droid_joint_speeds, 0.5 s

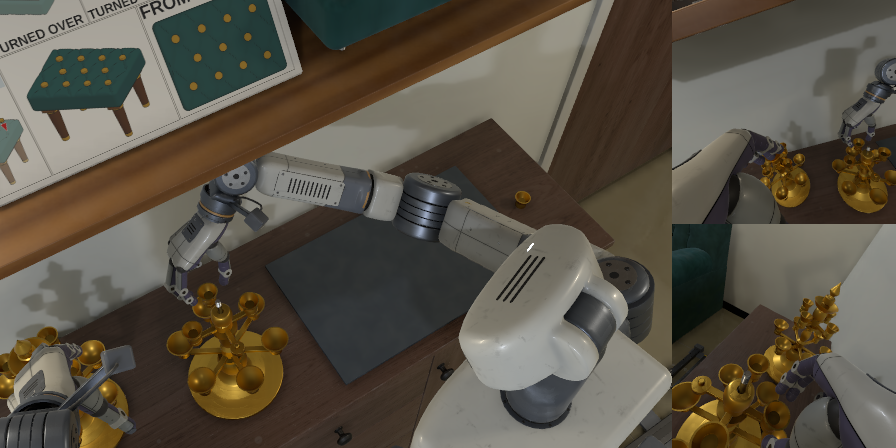R joints 70 1 -54 63 83 -81 -23, 567 121 256, -23 5 -97, 18 98 1, 45, tips 15 17 124, 24 77 125, 6 77 125, -10 40 64, -22 39 59. L joints 85 84 -34 113 105 -96 41, 400 361 521, 0 -34 -94, -100 0 0, 96, tips 15 12 123, 21 -106 124, 4 -106 125, -13 -107 122, -28 -104 102. Torso joints 748. Base. Camera -28 391 1351, 41 -39 -83, -68 -73 1

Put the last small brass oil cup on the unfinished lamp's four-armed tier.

[-0.09, 0.45, 0.14, 0.55, 0.14, -0.22, 0.02, 0.53, 0.000, 0.000, 0.000, 0.000, 0.000, 0.000, 0.000, 0.000, 0.000, 0.000, 0.000, 0.002, 0.000, 0.000, 0.000, 0.00, 0.01, 0.00, 0.00, 0.00, 0.01, 0.00, 0.00, 0.000, 0.000, 0.000, 0.000, 0.000, 0.000, 0.000, 0.000, 0.000, 0.000, 0.000, 0.000, 0.000, 0.000, 0.000, 0.001, 0.000, 0.000, 0.000]
